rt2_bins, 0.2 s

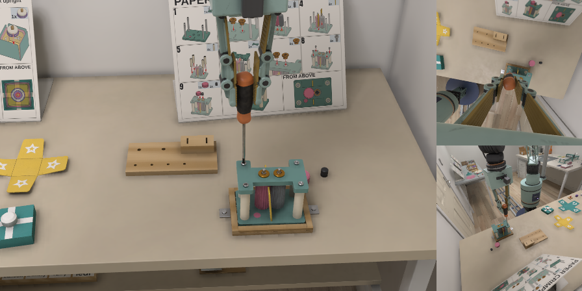R 553 -595 281, 0 0 -100, 7 -100 0, 31. Base. Camera -322 -510 869, 77 -3 -63, -5 -100 0

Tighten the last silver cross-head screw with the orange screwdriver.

0 128 128 128 128 127 66 228 128 128 128
